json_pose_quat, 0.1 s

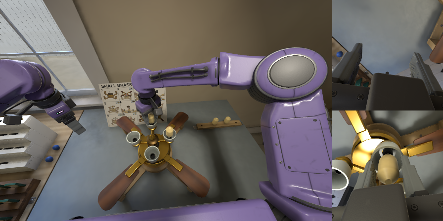R 459 37 252, 0 0 -100, 60 -80 0, 44. L 410 330 311, 0 0 -100, -70 -72 0, 81. Base. Camera 129 -7 672, 66 -6 -75, -9 -100 0
{"right": {"position": [0.459, 0.037, 0.252], "rotation": [0.000, 0.948, 0.318, 0.000], "gripper": 0.044}, "left": {"position": [0.410, 0.330, 0.311], "rotation": [0.000, 0.927, -0.375, 0.002], "gripper": 0.081}, "base": [0.000, 0.000, 0.000]}

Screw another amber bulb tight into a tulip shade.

{"right": {"position": [0.459, 0.038, 0.252], "rotation": [0.000, 0.803, 0.595, 0.000]}, "left": {"position": [0.410, 0.329, 0.311]}}
